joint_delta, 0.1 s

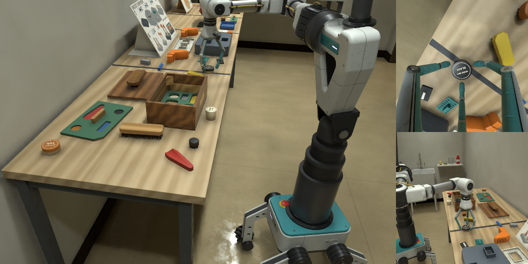R joints 106 104 -99 118 88 -90 23, 371 -595 31, 0 0 -100, 99 -14 0, 68, tips 0 -41 199, 35 20 199, -35 20 200. Torso joints 251. Base. Camera 592 889 633, -10 -83 -55, -99 11 2

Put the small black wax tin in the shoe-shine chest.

R496500496499497508499501t500500500i500500500m500500500 B500500500
